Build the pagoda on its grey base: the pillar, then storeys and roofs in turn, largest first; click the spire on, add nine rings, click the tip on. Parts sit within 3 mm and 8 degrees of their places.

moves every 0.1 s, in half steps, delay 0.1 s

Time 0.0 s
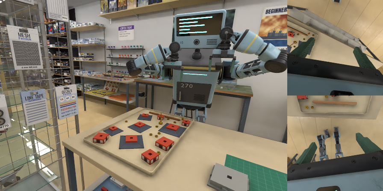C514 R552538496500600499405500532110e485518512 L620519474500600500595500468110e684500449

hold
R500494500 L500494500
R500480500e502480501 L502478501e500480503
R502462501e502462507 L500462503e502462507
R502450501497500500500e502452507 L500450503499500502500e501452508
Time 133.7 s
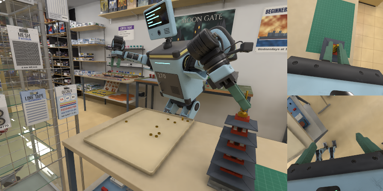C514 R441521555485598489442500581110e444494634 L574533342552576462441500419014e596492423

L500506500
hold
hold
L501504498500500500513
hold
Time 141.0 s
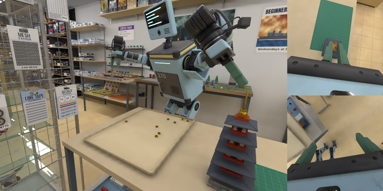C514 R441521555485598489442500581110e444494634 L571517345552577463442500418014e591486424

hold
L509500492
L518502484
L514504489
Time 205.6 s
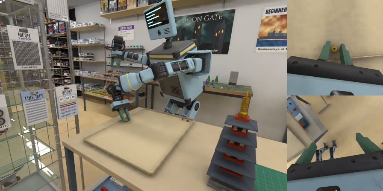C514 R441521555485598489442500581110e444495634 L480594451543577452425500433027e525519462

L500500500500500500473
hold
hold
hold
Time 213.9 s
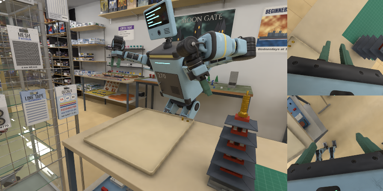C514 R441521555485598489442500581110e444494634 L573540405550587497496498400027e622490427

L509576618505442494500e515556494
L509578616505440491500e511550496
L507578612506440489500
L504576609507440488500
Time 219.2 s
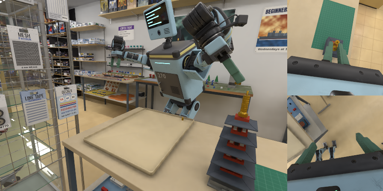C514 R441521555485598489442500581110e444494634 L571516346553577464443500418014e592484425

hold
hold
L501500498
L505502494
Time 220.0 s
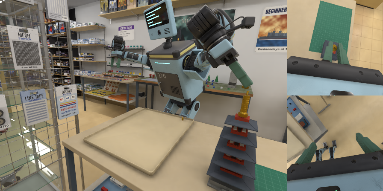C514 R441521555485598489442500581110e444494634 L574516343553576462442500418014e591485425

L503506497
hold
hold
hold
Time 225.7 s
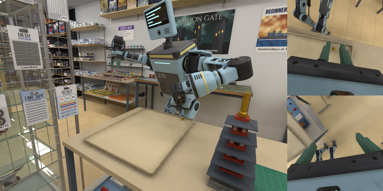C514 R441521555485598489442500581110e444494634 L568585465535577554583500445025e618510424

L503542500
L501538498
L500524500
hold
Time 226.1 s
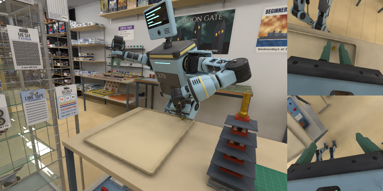C514 R441521555485598489442500581110e444494634 L568593466535576554583500445023e615513423

hold
hold
L500500500500500500477
hold
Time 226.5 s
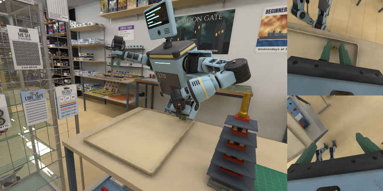C514 R441521555485598489442500581110e444494634 L568594466535577554583500445014e615513423

hold
hold
L501488498
L501468496
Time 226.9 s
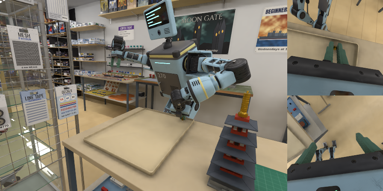C514 R441521555485598489442500581110e444494634 L568593465535577554583500445011e616513423

L501446480497508500500
L500432453495520503500
L501426426493530505500
L500428405492536506500e507470501
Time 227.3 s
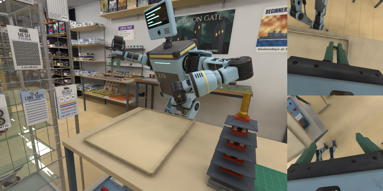C514 R441521555485598489442500581110e444494634 L568579456540579546576500435011e619509424

L500432392491540508500e500470500
L500432389491544508500
L499432388492544509500
L499432388494544508500
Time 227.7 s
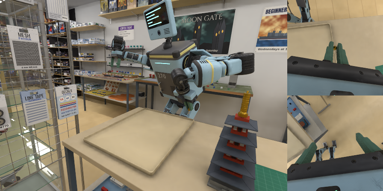C514 R441521555485598489442500581110e444495634 L568564432545585528552501415011e620503424

L499430388495544506500
L497430389496544505500e480468499
L497432389499544502500e472448500
L497430389498544499500e466444501
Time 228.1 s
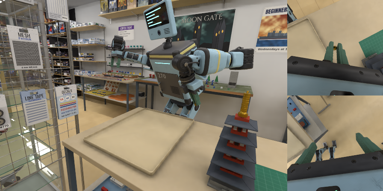C514 R441521555485598489442500581110e444494634 L568549408548587512522501403011e616496424

L499428388497544497500e462444502
L499430388497544495500e456450503
L499430388498544490500e449460502
L499428388496544489500e446466503
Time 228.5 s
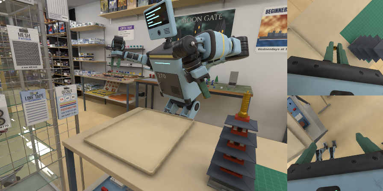C514 R441521555485598489442500581110e444495634 L568533384552585495490501400011e607486425

L498428385495544488500e444466506
L498428385495544488500
L499432388493544486500
L502446393492542488500e449500502
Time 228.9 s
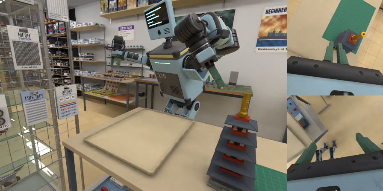C514 R441521555485598489442500581110e444494634 L567518360555580476460500408011e594480426

L508470411493536489500
L514502439495526493500
L513514465495516496500
L508510484
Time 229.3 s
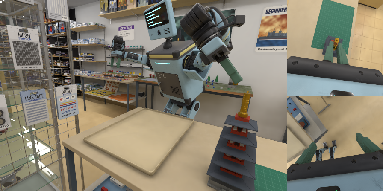C514 R441521555485598489442500581110e444494634 L570516346553577463443500418011e591482425

hold
hold
hold
hold
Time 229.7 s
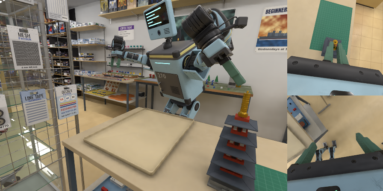C514 R441521555485598489442500581110e444494634 L570516346553576462442500418011e591483425

L508502494
L517502485
L522504482
L520504485
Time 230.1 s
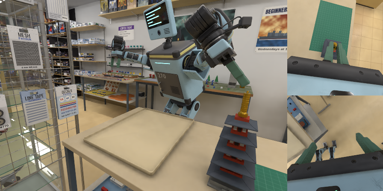C514 R441521555485598489442500581110e444494634 L573516343553576463442500418011e591484425

L513504490
L505504497
hold
hold
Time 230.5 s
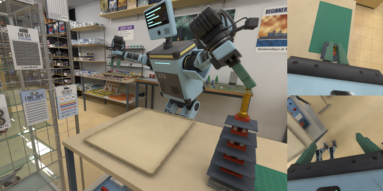C514 R441521555485598489442500581110e444494634 L575517342553576463442500418011e591484425

hold
L498502499
L500502497
L500504497
L500506500
L500508500
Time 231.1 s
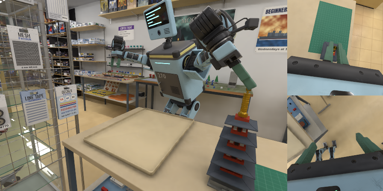C514 R441521555485598489442500581110e444494634 L575518342553576462442500418011e591484425

L501500498
L501500498
hold
hold
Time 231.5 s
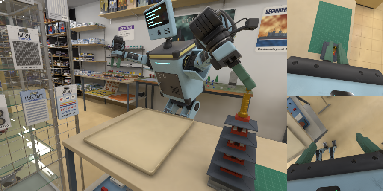C514 R441521555485598489442500581110e444494634 L574518342553576463442500418011e591485425

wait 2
L500496500
L500490500
L499494502
Le506508499
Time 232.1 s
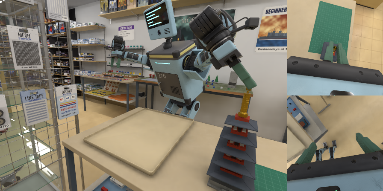C514 R441521555485598489442500581110e444494634 L575516342553576463442500418011e591484425

L500502500
hold
hold
L500500500
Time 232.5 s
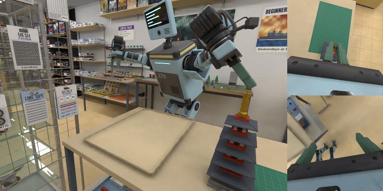C514 R441521555485598489442500581110e444494634 L575517342553576462442500418011e591485424

hold
L502502501
hold
hold
hold
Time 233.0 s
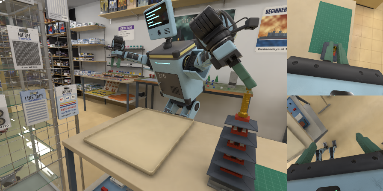C514 R441521555485598489442500581110e444494634 L575517342553576463442500418011e592485424

L499504502
L499508502
L500508500
L500508500
L500508500
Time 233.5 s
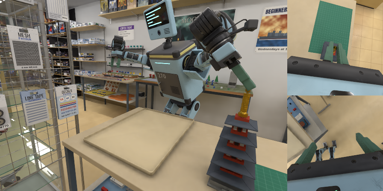C514 R441521555485598489442500581110e444494634 L575518342553576463442500418011e592486424

L500508500
L501500498
hold
hold
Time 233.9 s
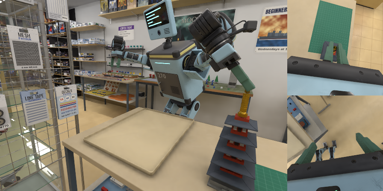C514 R441521555485598489442500581110e444495634 L575519342553576462442500418011e592486424

hold
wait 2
L500504500
L503508500
L503512500
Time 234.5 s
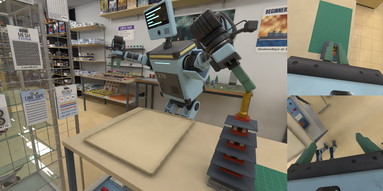C514 R441521556485598489442500581110e444494634 L575519342553576462442500418011e592486424

L504516498
L505522497
L505524497
hold
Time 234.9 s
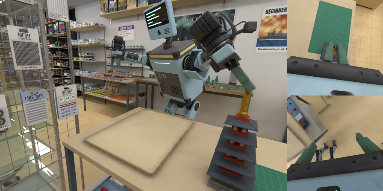C514 R441521556485598489442500581110e444494634 L575519343553576461442499419011e593486424

hold
L504518495
L501512496
L501506496
L500504497
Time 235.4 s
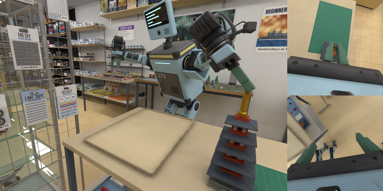C514 R441522556485598489442500581110e444495634 L575519342553576462442499418011e593486424

hold
L500502500
hold
hold
L500502500502500501539
